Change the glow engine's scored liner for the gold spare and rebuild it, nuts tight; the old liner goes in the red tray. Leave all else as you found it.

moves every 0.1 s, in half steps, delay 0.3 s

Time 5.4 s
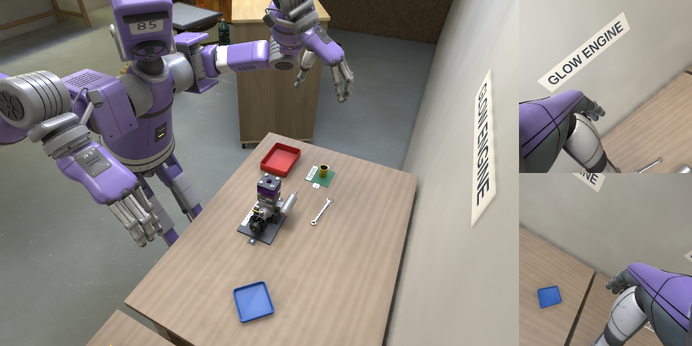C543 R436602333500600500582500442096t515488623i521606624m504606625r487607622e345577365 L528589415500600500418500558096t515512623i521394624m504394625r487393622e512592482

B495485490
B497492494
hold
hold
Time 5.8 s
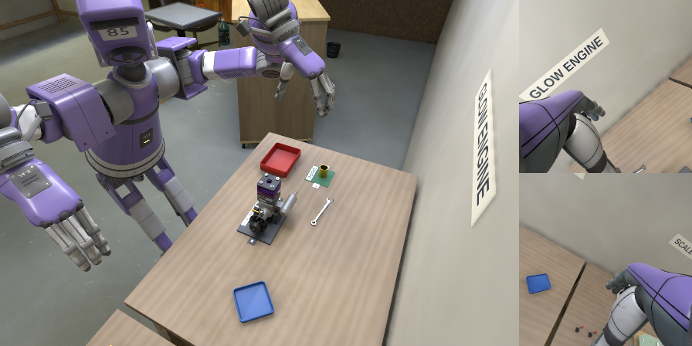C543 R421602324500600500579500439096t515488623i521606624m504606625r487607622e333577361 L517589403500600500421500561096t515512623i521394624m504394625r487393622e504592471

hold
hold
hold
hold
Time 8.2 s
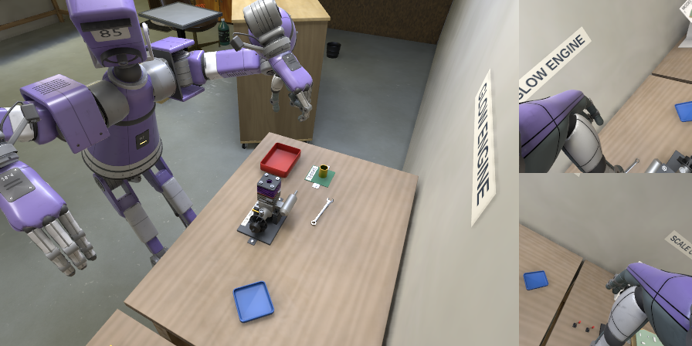C543 R419602324500600500579500438096t515488623i521606624m504606625r487607622e332577361 L514604415501600500435500576038t516492620i516422610m506456574r490460566e509600497

L490572562500528502500t501490499i500505500e481550585
L493556551500522500500t500495500i500501499
L495542537500516500500t500497498i501507497m500500498r500500498
L497524523500510500500t500503500i500502500m500500501r500500499
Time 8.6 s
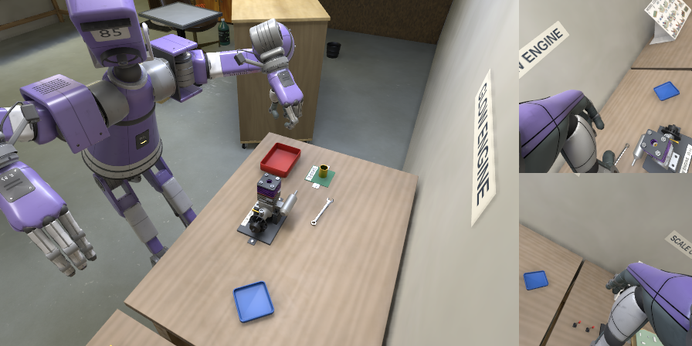C543 R419602324500600500579500438096t515488623i521606624m504606625r487607622e332577361 L511620429500600500452500588019t517478607i517432608m506456574r490460566e507611518

L499510508t501498500m500500501r500500501
Lt501497501m500500501r500500501
Lt501496500
Lt500495498i501506498m500500499r500500499
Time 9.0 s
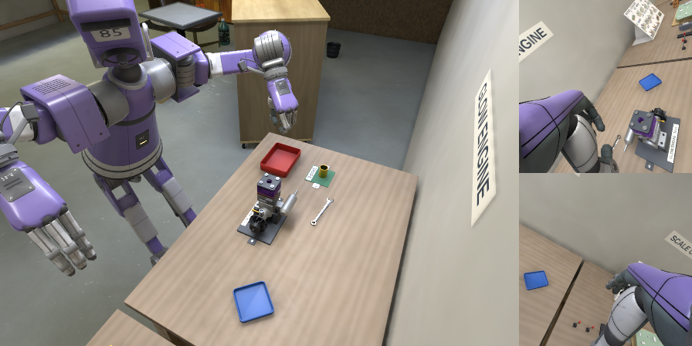C543 R419602324500600500579500438096t515488623i521606624m504606625r487607622e332577361 L510628436501600500461501592014t517475606i518436607m506457574r490460565e504613526

L499504496500514502500t500497500i500501500m500499500r500499500
L498508488500532502500t500498499i500502499m500500499r500500499
L498514482500554500500t500501501i500498501m500500501r500500501
L495520476500572500500t500500501
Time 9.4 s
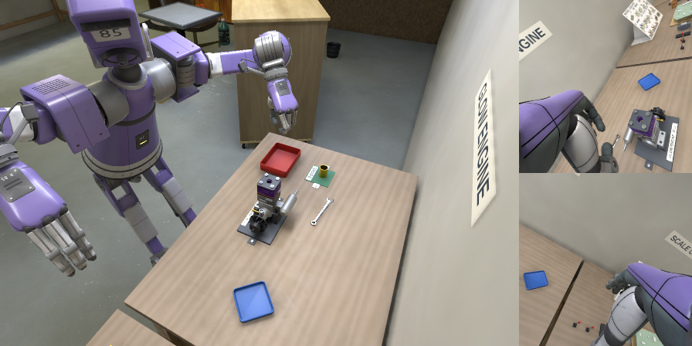C543 R419602324500600500579500438096t515488623i521606624m504606625r487607622e332577361 L510628436500600500462500593008t518470606i518438607m506457574r490460566e504614525

L494524471500584500500
L494526469500594500500
L495526466500600500500
L493526467500600500500
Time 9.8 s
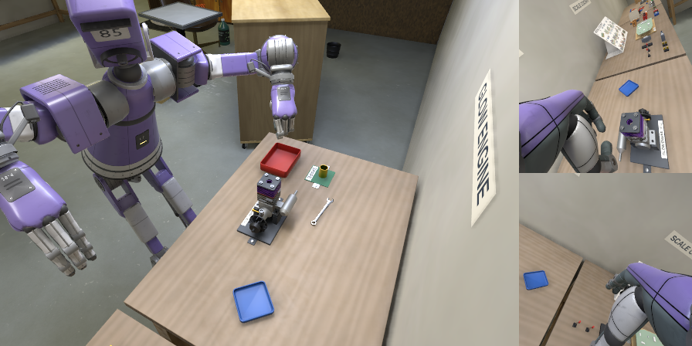C543 R419602324500600500579500438096t515488623i521606624m504606625r487607622e332577361 L509632432500600500504500600008t518470607i518436608m506457574r490460566e506618519

L493526467500602498500e510504396
L494526469500600498500e504492397
L493526467500602498500e500466399
L491528467500600500500e495444404
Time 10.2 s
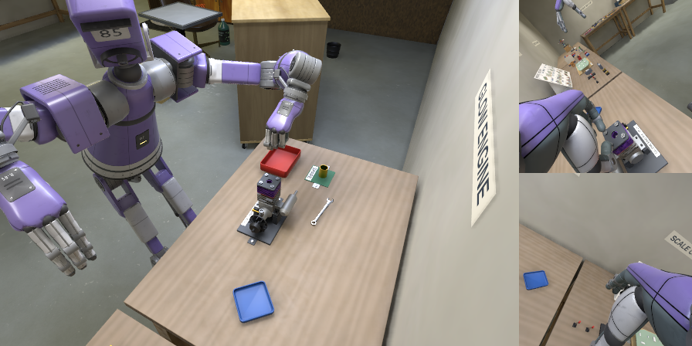C543 R419602324500600500579500438096t515488623i521606624m504606625r487607622e332577361 L508637425499600500569500572008t518469607i518436608m506457575r490460566e509621500

L493524467500598498500e487432407
L493526467498600498500e479434402
L493526467498600500500e467426404
L494524469500596500500e457426405
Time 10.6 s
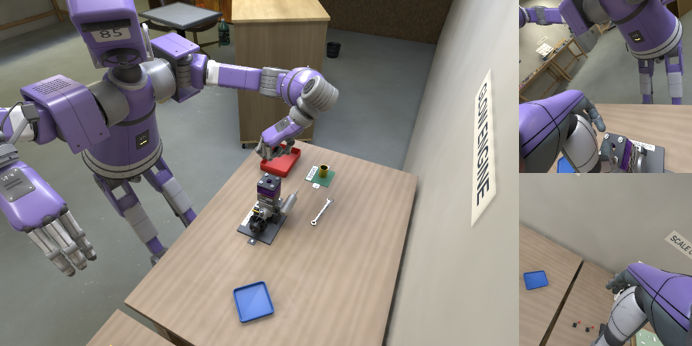C543 R419602324500600500579500438096t515488623i521606624m504606625r487607622e332577361 L507643418499600501600500508008t518469607i518436608m506457575r490460566e508612479

L496522472500590498500e452434414
L497522476500578498500e455454435
L497516480500564498500e463470452
L498514486500548500500e476488471
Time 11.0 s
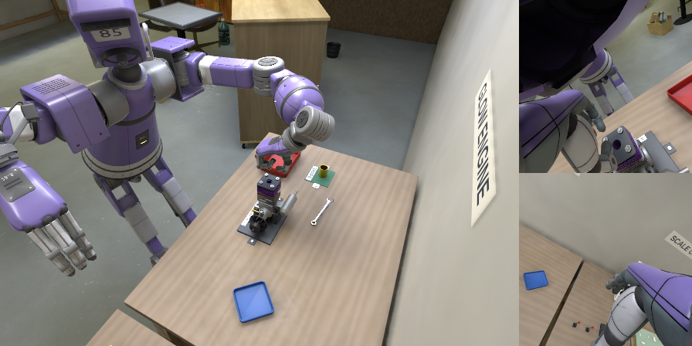C543 R419602324500600500579500438096t515488623i521606624m504606625r487607622e332577361 L505648411500600500581500441008t518469607i518436608m506457575r490460566e500597459

L499510492500528500500e488496484
L499506496500512500500
hold
hold
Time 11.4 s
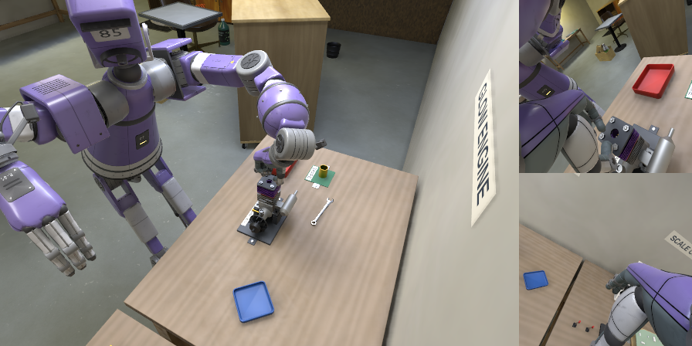C543 R419602324500600500579500438096t515488623i521606624m504606625r487607622e332577361 L505651408500600500549500413008t518469607i518436608m506457575r490460566e494594452

hold
L500502500
L500506500
L500510500
L500512500
L500512500
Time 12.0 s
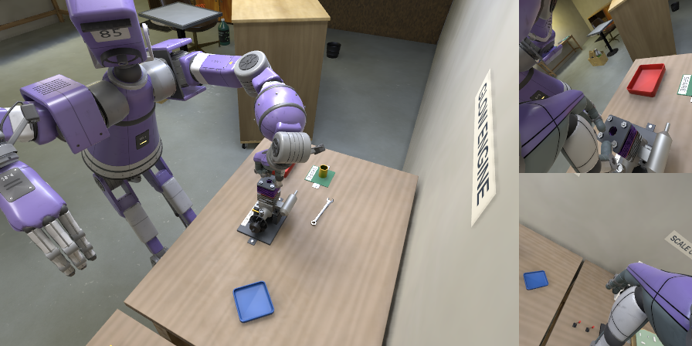C543 R419602324500600500579500438096t515488623i521606624m504606625r487607622e332577361 L505652407500600500547500412008t518469607i518436608m506457575r490460566e494594451

L500510500
L500510500
L500510500
L500510500
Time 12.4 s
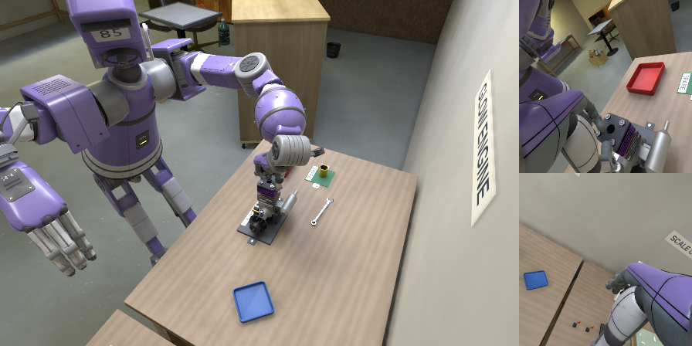C543 R419602324500600500579500438096t515488623i521606624m504606625r487607622e332577361 L505654407500600500547500412008t518469607i518436608m506457575r490460566e494595451

L500510500
L500512500
L500512500
L500508500
